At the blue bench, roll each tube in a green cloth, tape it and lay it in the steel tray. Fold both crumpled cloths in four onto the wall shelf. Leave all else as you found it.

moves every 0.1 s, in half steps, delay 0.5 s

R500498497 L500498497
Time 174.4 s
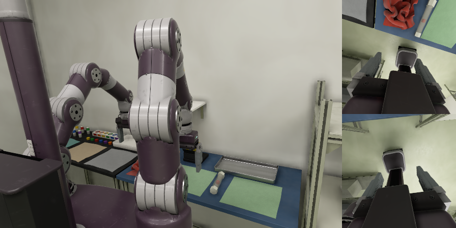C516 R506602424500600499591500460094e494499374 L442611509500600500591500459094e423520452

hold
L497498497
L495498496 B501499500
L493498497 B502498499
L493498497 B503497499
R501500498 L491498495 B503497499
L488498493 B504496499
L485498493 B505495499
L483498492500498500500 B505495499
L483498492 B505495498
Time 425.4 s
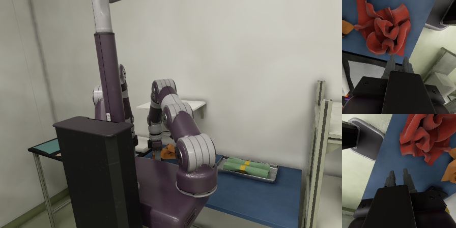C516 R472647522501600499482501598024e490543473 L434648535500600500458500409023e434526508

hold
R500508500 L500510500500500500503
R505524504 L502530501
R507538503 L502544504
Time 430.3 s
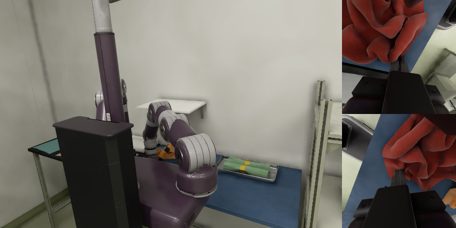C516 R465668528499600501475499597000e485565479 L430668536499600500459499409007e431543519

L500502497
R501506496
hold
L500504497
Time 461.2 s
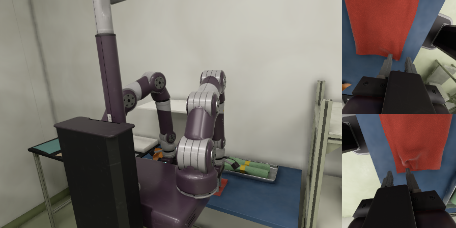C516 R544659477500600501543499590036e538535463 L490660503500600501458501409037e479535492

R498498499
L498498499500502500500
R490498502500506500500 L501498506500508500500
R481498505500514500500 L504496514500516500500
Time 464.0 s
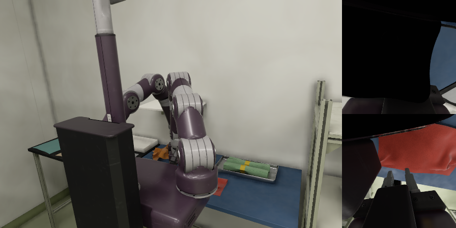C516 R500657498501600500599499483033e504536469 L501657526500600500402500520031e478539501

R488504506
R496500499 L501500498
R500498497502500501500
hold
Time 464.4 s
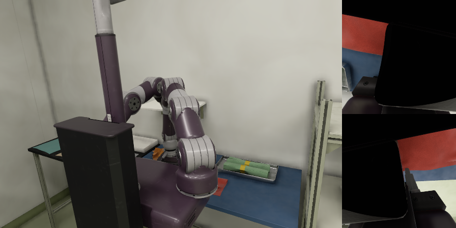C516 R492661503501600500591499458033e498541471 L502661528500600500409500542031e479542503

hold
hold
hold
hold
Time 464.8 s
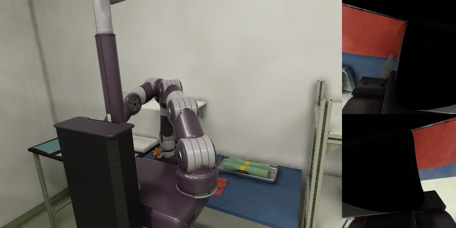C516 R490661504501600500589499454033e497542472 L503661529500600500411500546031e479543503

R501498498 L501498496
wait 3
R501510498498500499500 L500508500
R504520498500500497500 L500518500
R503514500 L500514500
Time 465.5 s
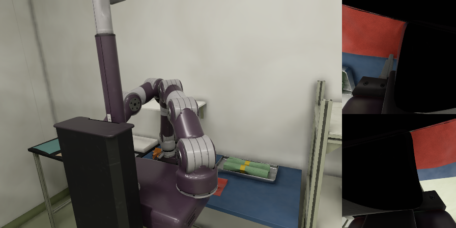C516 R490661504501600500589500454033e497542472 L503661528500600500411500545031e479543503

Re500504500 L501504498501502498500e507500508
R500498497e503500497 Le507496508
R501508498 L500506497
R503518500500500497500 L498518499498500499500
R503514500 L500516500
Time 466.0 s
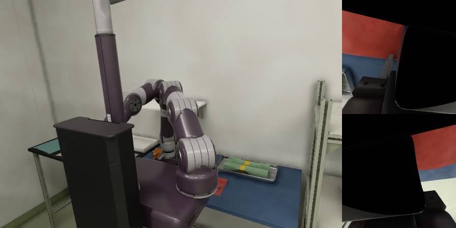C516 R491664504502600500589498454033e497544473 L503664529500600499411500545031e480545504

L500506500500500500497
R500500497 L501498498501500498496
hold
L500496497500500500503
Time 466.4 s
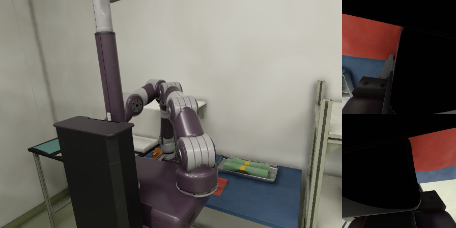C516 R491665504502600500589498454033e497545473 L503665528501600500411501546031e481545505

hold
hold
hold
hold
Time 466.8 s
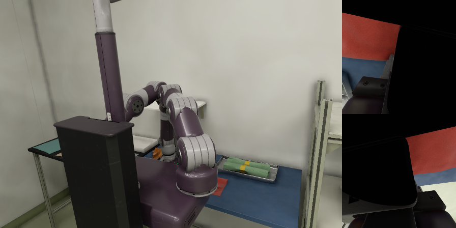C516 R491667505503600500589497454033e497547474 L503667529501600499411502546027e481547506

R500500497 L500500497
R500502497 L500504497
R501504498 L500506497
R501504498 L501504498
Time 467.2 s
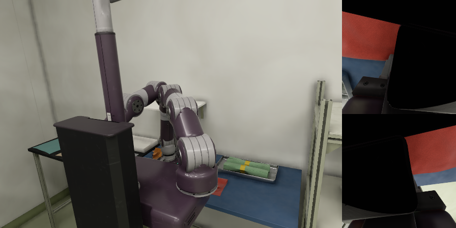C516 R491667504503600500589497454033e497547474 L503667529501600499411502546030e481547506

R501504498 L501504498
R500506497 L500506497
R500506497
hold
R501506498 L500504497
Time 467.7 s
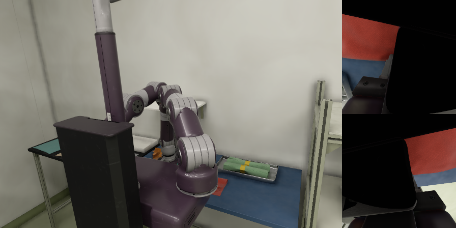C516 R491668504503600500589497454033e497548474 L503668529501600499411502546030e481548506

hold
hold
L500504497500500500500
hold
R500504497 L500504497502500501500
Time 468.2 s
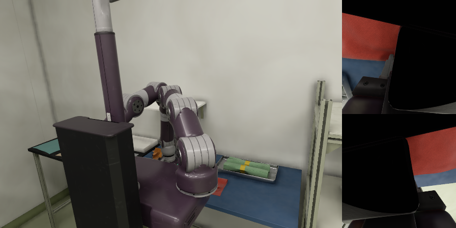C516 R491668504503600500589498454033e497548474 L503668529501600499411501546030e481548506

hold
R501504498500500500491 L500504497500500500493
hold
hold
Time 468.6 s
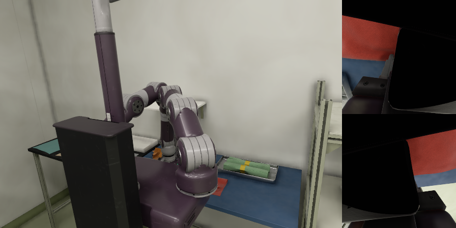C516 R491668504503600500589498454033e497548474 L503668529501600499411501546030e481548506

hold
R500506497500500500495 L500506497500500500494
hold
R501504496 L500504497
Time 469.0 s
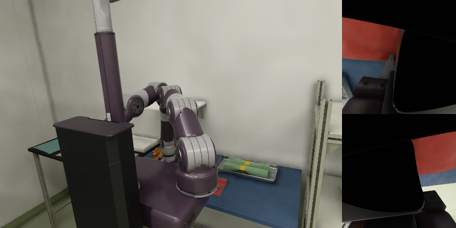C516 R491668505503600500589498454024e497548474 L503668529500600500411500546023e482548506

hold
R501504496500500500493 L500504497498500499495
R501506496
L500506497500500500500
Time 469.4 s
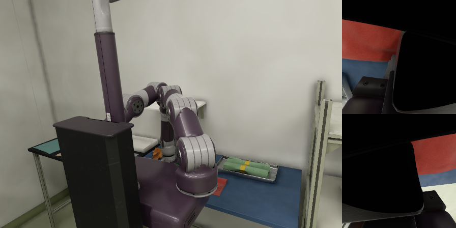C516 R491668505502600500589498454020e497548474 L503668529500600500411500546018e482548506

R501504496
R501504496498500499495 L500504497500500500496
R501506496
L500504497500500500497
hold
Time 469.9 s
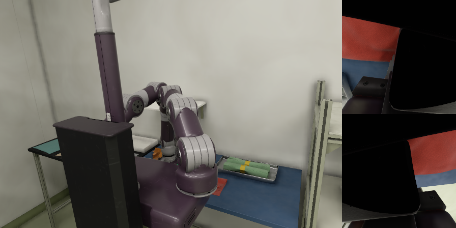C516 R491668505502600500589498454013e497548474 L503668529501600500411501546013e481548506

L500506497500500500506
R501504496
hold
hold
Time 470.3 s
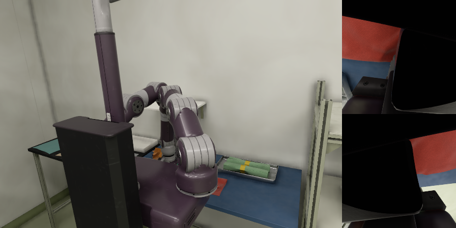C516 R491668505503600500589498454008e497548474 L503668529501600500411501546009e481548506

R501506496500500500495 L500504497500500500495
hold
hold
hold
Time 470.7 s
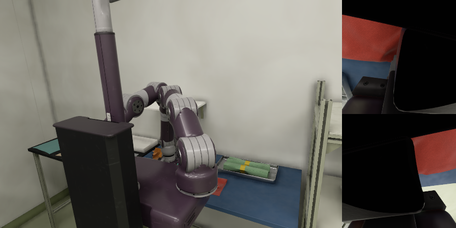C516 R491668505503600500589498454008e497548474 L503668529501600500411501546007e482548506

L500506497
R501504496
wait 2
R501506498
L500504497
hold
R501504496
L500506497
hold
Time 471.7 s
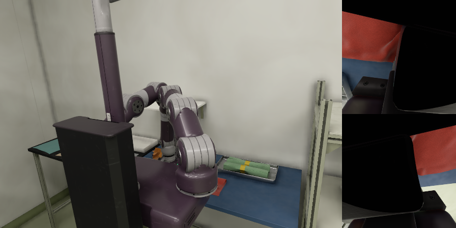C516 R491668505503600500589498454002e497548474 L503668529501600500411501546000e482548506

hold
R500506497 L500504497
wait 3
R501504496 L500506497
hold
hold
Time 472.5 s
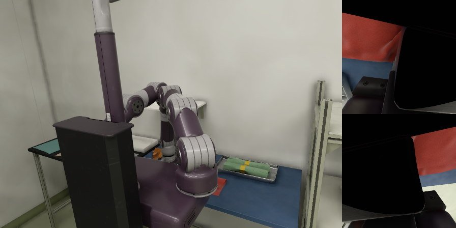C516 R491668505503600500589498454002e497548474 L503668529501600500411501546000e482548506

L500504497
R500506497
hold
hold
L498506499
R501504496
hold
hold
R500506497 L500504497
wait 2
L500506497
hold
R503504497
hold
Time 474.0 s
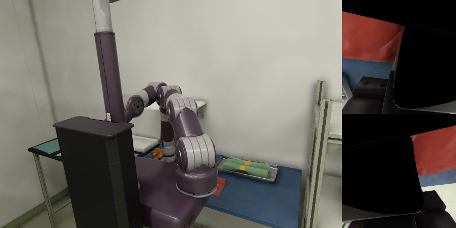C516 R491668505503600500589498454002e497548474 L503668529501600500411501546000e482548506

R500506497 L500504497
hold
hold
R500504497
L500506497
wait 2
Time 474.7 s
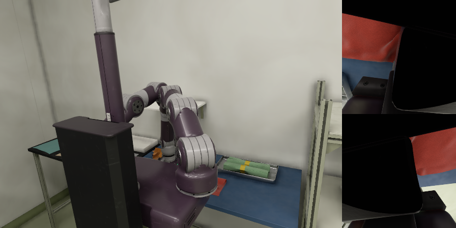C516 R491668505503600500589498454002e497548474 L503668529501600500411501546000e482548506

R500506497 L500504497
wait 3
R501504496 L498506499
hold
hold
R500506497 L500504497
hold
hold
L498496496
L498486496500500500513
L500482497
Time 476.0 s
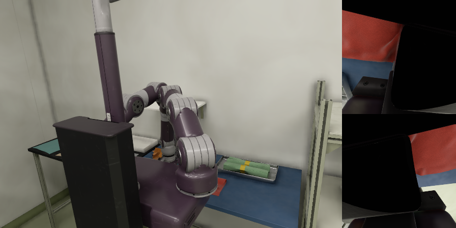C516 R491668505503600500589498454002e497548474 L503668529501600500411501546000e482548506

L501480498500500500539
L504484495
L506488492
hold
L501496498
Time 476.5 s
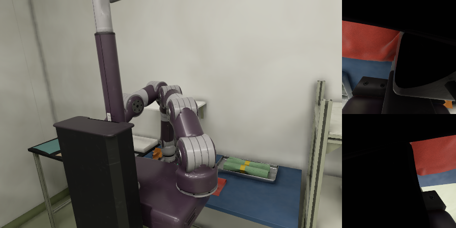C516 R491668505503600500589498454002e497548474 L503666529501600500411501546013e481546505

hold
hold
L500506497
L500514497502502501500
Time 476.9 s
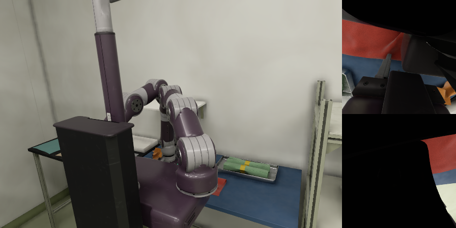C516 R491668505503600500589498454002e497548474 L504664528501600500411501546042e481544504

L500516497
L501514498
L501510498
hold
L498498499
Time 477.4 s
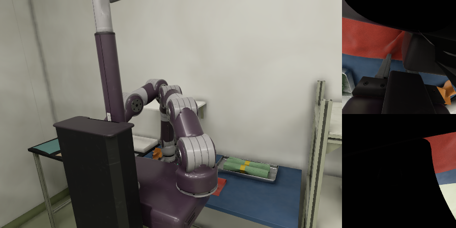C516 R491668505503600500589498454002e497548474 L504664528501600500411501546042e481545504

hold
hold
hold
L501500498
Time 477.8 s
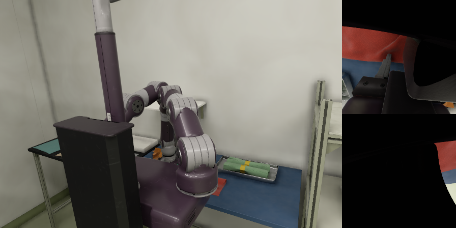C516 R491668505503600500589498454002e497548474 L504667528500600500412500547042e482547505

L501502498
L500504497
L498504499
L498504499
L500506500
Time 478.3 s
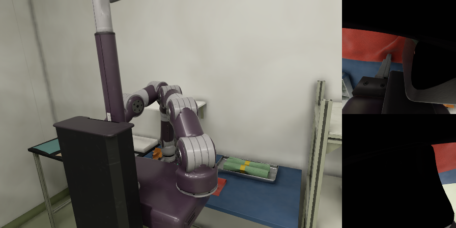C516 R491668505503600500589498454002e497548474 L504667528500600500412500547042e482547505

hold
hold
L500506497500500500492
hold
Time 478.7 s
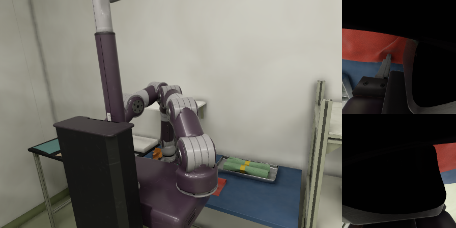C516 R491668505503600500589498454002e497548474 L504668528500600500412500547042e482548505

L500504497
hold
L498504499500500500493
hold
